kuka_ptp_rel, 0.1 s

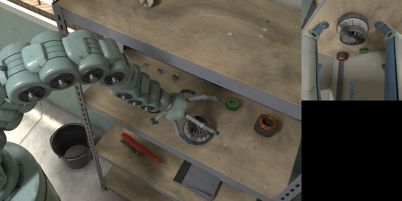R joints 22 16 9 26 29 -8 -69, 594 -361 125, 53 -45 -72, 82 8 56, 182, tips 0 -98 192, 93 -30 192, 58 80 191, -58 80 191, -93 -30 192. Torso joints 404. Camera -29 -488 984, 55 29 -79, 50 -86 3

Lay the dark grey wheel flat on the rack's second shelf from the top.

PTP_REL {A1 -0.88, A2 0.48, A3 0.60, A4 -0.46, A5 -1.48, A6 -0.34, A7 0.62}
GRIP(181.0)
SET_thumb({thumb_x 0.0, thumb_y 1.9, thumb_z -1.0})
SET_index({index_x -2.4, index_y 0.8, index_z -0.9})
SET_middle({middle_x -0.7, middle_y -1.5, middle_z 0.3})
SET_ring({ring_x 0.6, ring_y -1.5, ring_z 0.3})
SET_little({little_x 2.4, little_y 0.8, little_z -0.9})
